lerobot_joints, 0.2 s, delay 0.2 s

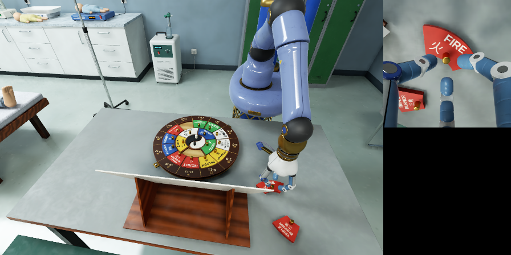R joints -13 49 10 93 -11 39 -94, 532 176 49, -1 0 -100, -54 84 1, 30, tips 0 -23 146, 20 12 146, -20 11 146. Torso joints 578. Base. Camera 1010 92 659, -68 -33 -65, -41 91 -3
{"j1.pos": -13.1, "j2.pos": 49.2, "j3.pos": 9.9, "j4.pos": 93.2, "j5.pos": -11.3, "j6.pos": 39.1, "j7.pos": -94.0, "grip.pos": 21, "thumb_x.pos": 0.0, "thumb_y.pos": -22.8, "thumb_z.pos": 146.3, "index_x.pos": 19.9, "index_y.pos": 11.8, "index_z.pos": 146.2, "middle_x.pos": -20.0, "middle_y.pos": 11.1, "middle_z.pos": 146.5, "t1.pos": 578.0, "forward.pos": 0.0, "left.pos": 0.0, "turn_left.pos": 0.0}

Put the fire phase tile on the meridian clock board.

{"j1.pos": -12.9, "j2.pos": 51.1, "j3.pos": 9.7, "j4.pos": 92.9, "j5.pos": -11.7, "j6.pos": 37.5, "j7.pos": -94.1, "grip.pos": 15, "thumb_x.pos": 0.0, "thumb_y.pos": -17.7, "thumb_z.pos": 146.3, "index_x.pos": 16.9, "index_y.pos": 9.8, "index_z.pos": 146.2, "middle_x.pos": -15.8, "middle_y.pos": 9.0, "middle_z.pos": 146.5, "t1.pos": 578.0, "forward.pos": 0.0, "left.pos": 0.0, "turn_left.pos": 0.0}
